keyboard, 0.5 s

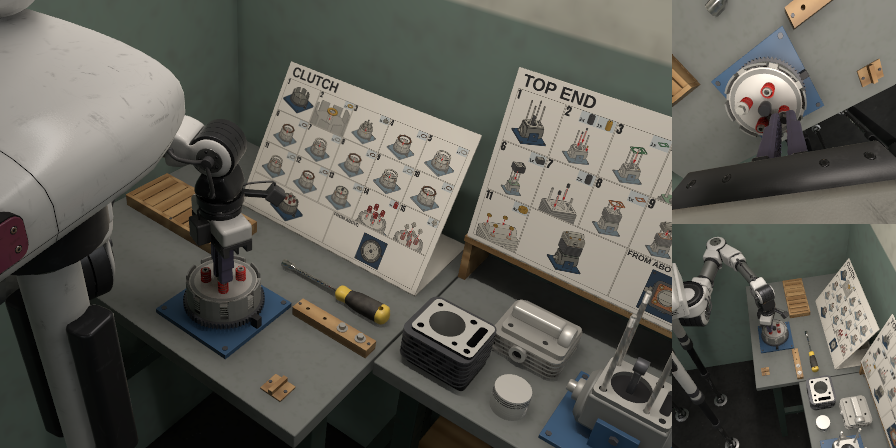R -131 735 856, 0 100 0, 55 0 -84, 9. Base. Camera 1643, 4 59 80, 100 -6 0

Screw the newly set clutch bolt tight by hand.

> f1 e63 x9
